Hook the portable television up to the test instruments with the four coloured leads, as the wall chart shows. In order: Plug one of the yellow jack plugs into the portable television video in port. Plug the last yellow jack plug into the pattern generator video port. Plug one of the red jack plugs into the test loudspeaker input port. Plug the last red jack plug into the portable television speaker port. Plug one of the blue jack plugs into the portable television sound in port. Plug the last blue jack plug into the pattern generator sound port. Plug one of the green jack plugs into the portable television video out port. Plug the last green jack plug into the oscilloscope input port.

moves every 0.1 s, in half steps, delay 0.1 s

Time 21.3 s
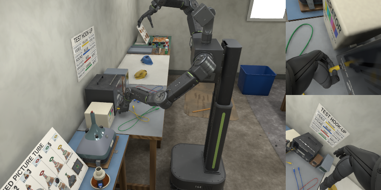C530 R504590652500600500401500512081t513490603i518589604m503590605r489590602l476588586e591563687 L454728587454560566508429570001t515470590i516451592m505462554r491464548l482465543e531673526

L491496504i504520485m500500499r500500499
L488494507t503480487
L486494508
L486494508
L484492509501502502500
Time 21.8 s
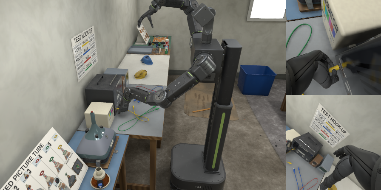C530 R504590652500600500401500512081t513490603i518589604m503590605r489590602l476588586e591563687 L453728587454560565508429571001t514470590i515451592m505462553r491464547l482465543e531672527

L481494508
L481494506
L486496502
L493496499
hold
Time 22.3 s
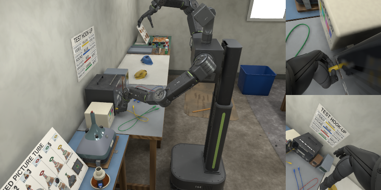C530 R504590652500600500401500512081t513490603i518589604m503590605r489590602l476588586e591563687 L451728588455560566508429570000t513469589i515450592m505462553r491464547l482465543e530671529

L496496500
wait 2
L500496500t504485492i504518489
L504496498t503489494i503515491
L506496500t503491496i503513493
L510496498t502493496i502511494
Lt502494497i502510495
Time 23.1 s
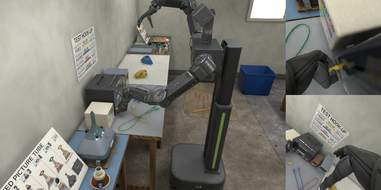C530 R504590652500600500401500512081t513490603i518589604m503590605r489590602l476588586e591563687 L451728588454560566508429570000t514469590i515450592m505462553r491464547l482465543e530672528

Li502509496
Lt501495498i502508496
hold
Lt500496498i501508496
hold
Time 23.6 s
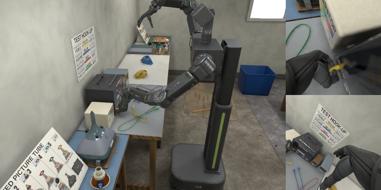C530 R504590652500600500401500512081t513490603i518589604m503590605r489590602l476588586e591563687 L452728587455560566509429570001t515470590i516450593m505462553r491464547l482465543e531672528

L504496500t500498499i500504498
L506494498t500499500i501500500
L507494497t500501500i500499500
Lt500502500i500499500
Lt500503500i500498500
Lt500503500i500498499
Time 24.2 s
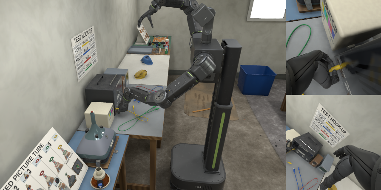C530 R504590652500600500401500512081t513490603i518589604m503590605r489590602l476588586e591563687 L453727587455560566509429570005t515472590i516447593m505462553r491464547l482465543e531672527

Lt500503500i500497499
Lr500500501
Lm500501504r500501504l500501503
L505494496t500501500i499500499m500502506r500501503
L507490491m500501507r500501505l501502503
L514482481498504501500m500500505r500501504l501501504
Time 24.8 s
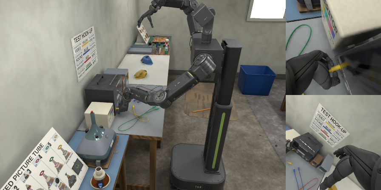C530 R504590652500600500401500512081t513490603i518589604m503590605r489590602l476588586e591563687 L453727587455560566509429570008t515475590i515445592m505464558r491465551l482467546e531672526

L519474473495512504500m500499504r500501504
L525468470489524509500e505488444
L530464473483536516500r500500502l500500501
L533462486476548521500i500501500l500500501
L538464502471556525500
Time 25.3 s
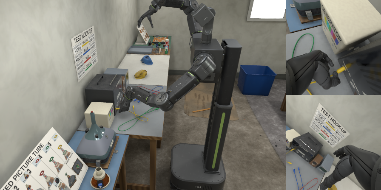C530 R504590652500600500401500512081t513490603i518589604m503590605r489590602l476588586e591563687 L458721582462563568527437573008t515475590i515445591m505463562r492466555l482467549e532670515

L543470521469562525500
L546478533468564526500
L549488541468564526500e495486487
L550500542468564526500e494488491
L550512542468564526500e494490496
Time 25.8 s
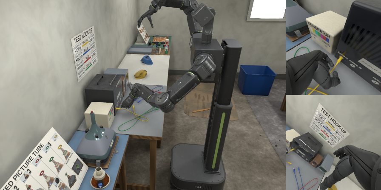C530 R504590652500600500401500512081t513490603i518589604m503590605r489590602l476588586e591563687 L467717588479573565568462563008t515475590i515446591m505463562r491466556l482467550e532668510

L549524541468564526500
L546534539469564525500
L543540536469564525500
L537542532471560525500
L532540526474554521500
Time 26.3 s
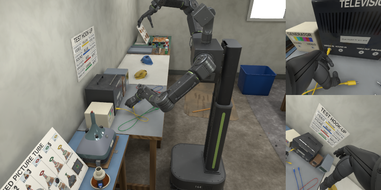C530 R504590652500600500401500512081t513490603i518589604m503590605r489590602l476588586e591563687 L477724596492584554594489531008t515475590i515446591m505463562r491466556l482467550e532668512

L523532519481540516500e494496511
L516522513486528512500
L509510507492516507500
hold
hold
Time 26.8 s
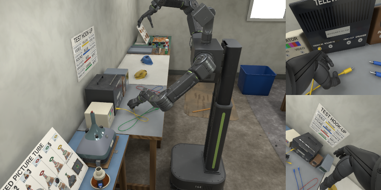C530 R504590652500600500401500512081t513490603i518589604m503590605r489590602l476588586e591563687 L480729598494588547599500512008t515475590i515446591m505463562r491466556l482467550e531668513

hold
L502502506
L501508513
L498516527
L497522536
L497526540
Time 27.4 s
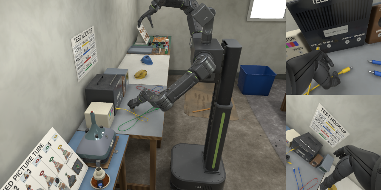C530 R504590652500600500401500512081t513490603i518589604m503590605r489590602l476588586e591563687 L480731600495588547599500512008t515475590i515446591m505463562r491466556l482467550e531668515

L498526538500498500500
L498526527
L500524517
L501520508
L502516504
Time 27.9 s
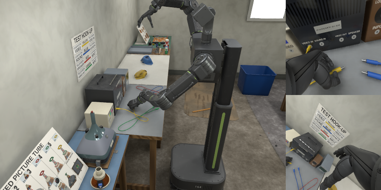C530 R504590652500600500401500512081t513490603i518589604m503590605r489590602l476588586e591563687 L479736607495588547599499513008t515475590i515446591m505463562r491466556l482467550e532672523

hold
hold
hold
hold
Lt500496500i500505500
hold
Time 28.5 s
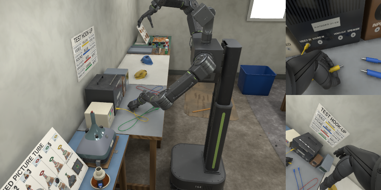C530 R504590652500600500401500512081t513490603i518589604m503590605r489590602l476588586e591563687 L479738608494588547599500513007t515475590i515447592m505463562r491466556l482467550e532673525

Lt500496500i501505500
Li501505500
Lt500501499i500502499
Lt500499498i500503498m500500499r500500498l500500499
Lt501496497i501504496m500500497l501500498
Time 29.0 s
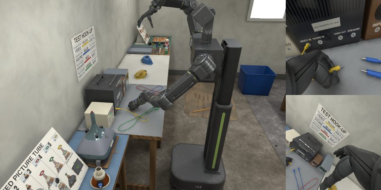C530 R504590652500600500401500512081t513490603i518589604m503590605r489590602l476588586e591563687 L479738608494588547599500513003t515473590i515451592m505463562r491466556l482467550e532673525

Li501504498r500500497
L502500499t501494498i501505498m500500497l501500498
L502506499m500500497r500500498l501500498
Lr500500498l500500498
L502506499m500500497r500500498l500500498
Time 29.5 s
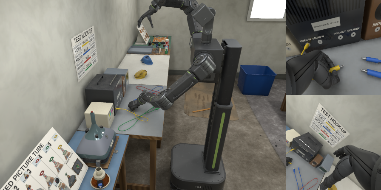C530 R504590652500600500401500512081t513490603i518589604m503590605r489590602l476588586e591563687 L479739608494588547599500513002t515472589i516452591m505463557r492466552l483467547e532673525

Lr500500498l500500498
hold
Lt500495499m500500498r500500498l500499498
hold
L501502497
L501500497m500499499r500499499l500499499
L502494499
L502482499504494498500e491492495
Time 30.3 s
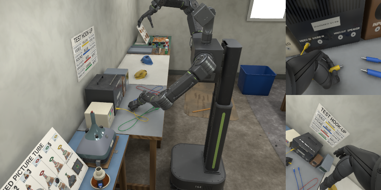C530 R504590652500600500401500512081t513490603i518589604m503590605r489590602l476588586e591563687 L479739608494588547599500513002t515472590i516452591m505463553r492466548l482466543e532673525

L501466497505488496500
L499446487510476494500t501494498i501506498r500499499l500499500
L497432477515466489500
L492426458520452485500
L483428438523444482500
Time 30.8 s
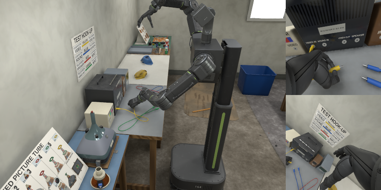C530 R504590652500600500401500512081t513490603i518589604m503590605r489590602l476588586e591563687 L479732607492586550597495524002t515472590i516452592m505462553r492465548l482465543e531672522

L477436417524438479500e507488449
L471448404526436479500e510486446
L470464394527436480500e514488445
L467482388525436481500e520494449
L469504387525436481500e523500456
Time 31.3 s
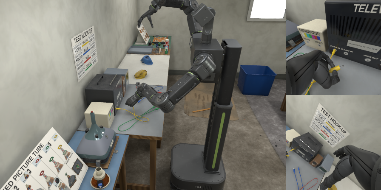C530 R504590652500600500401500512081t513490603i518589604m503590605r489590602l476588586e591563687 L473719591480579558577476559002t515472590i516452592m505462553r492465547l482465543e533670511

L468520390525436481500e522504465
L468538401524436479500
L464546413524436479500
L463548435523440482500
L460542456522446485500
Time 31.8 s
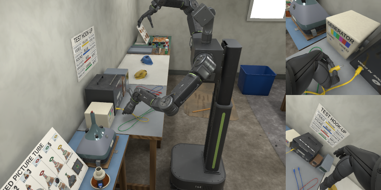C530 R504590652500600500401500512081t513490603i518589604m503590605r489590602l476588586e591563687 L465723569464572559540455580002t515472590i516452592m505462553r492465547l482465543e538671505

L462532477516458487500
L464520491511470491500
L473510498507482495500
L481502501
L492500501
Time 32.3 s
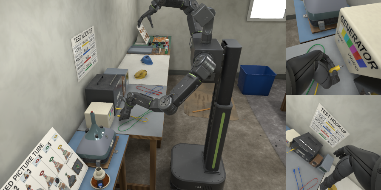C530 R504590652500600500401500512081t513490603i518589604m503590605r489590602l476588586e591563687 L457730564454569555511442581002t515472590i516452592m505462553r492465547l482465543e536673512

hold
hold
hold
L500498500
L497498499
L494498500498498501500
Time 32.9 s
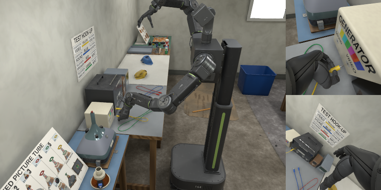C530 R504590652500600500401500512081t513490603i518589604m503590605r489590602l476588586e591563687 L455730564453569555510442581002t515472590i516452592m505462553r492465547l482465543e536673512

L491498499
L490498502
L490496502
L492496501
L491496499
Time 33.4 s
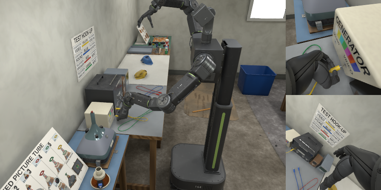C530 R504590652500600500401500512081t513490603i518589604m503590605r489590602l476588586e591563687 L453730564453570554510443582002t515472590i516452592m505462553r492465547l482465543e535673514

L493496499
L493494499
L495492498
L496492500
L497492499
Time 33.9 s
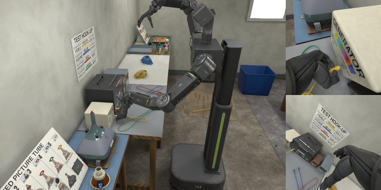C530 R504590652500600500401500512081t513490603i518589604m503590605r489590602l476588586e591563687 L452729564453569554510443582002t515472590i516452592m505462553r492465547l482465543e534672515

hold
hold
hold
Lt501492496i501508495
Lt503486492i503514491m500500501r500500501l500501501
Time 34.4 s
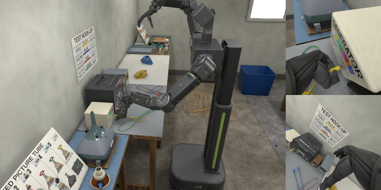C530 R504590652500600500401500512081t513490603i518589604m503590605r489590602l476588586e591563687 L452728564453570554510443582002t515472590i515452592m505462553r492465547l482465543e534672515

L498498501t503479487i504519486
L494498502r500499500
L491496504t504479487m500500499l500500499
L487496505i505520485e487490512
L486494508r499500499
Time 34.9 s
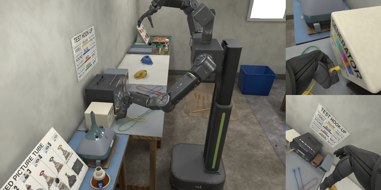C530 R504590652500600500401500512081t513490603i518589604m503590605r489590602l476588586e591563687 L451728564453570554510443582001t515471590i515452592m505462553r492464548l481465543e533672516

L486494508
L484494509
L481494508
L481494506
L484496504
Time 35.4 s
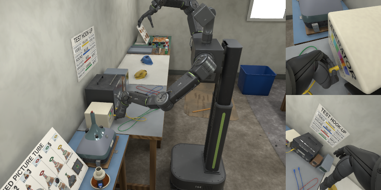C530 R504590651500600500401500512081t513490603i518589604m503590605r489590602l476588586e591563687 L449728565453570554509443582001t514470590i515451592m505462553r491464547l481465543e531670518

L494498500
L496496500
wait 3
L500496500t504482489i505519486
L503496501t503486492i504516490
L506496500t502489494i503513492
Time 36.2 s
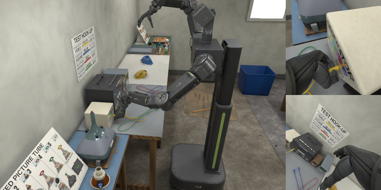C530 R504590652500600500401500512081t513490603i518589604m503590605r489590602l476588586e591563687 L449728565453570554510443582001t514470590i515452592m505462553r491464547l481465543e532671517

L511496500t502491495i502511493
Lt501492496i502510494
Lt501493497i501509495
L504496500t500494497i498509495
Lt500495497i500508496
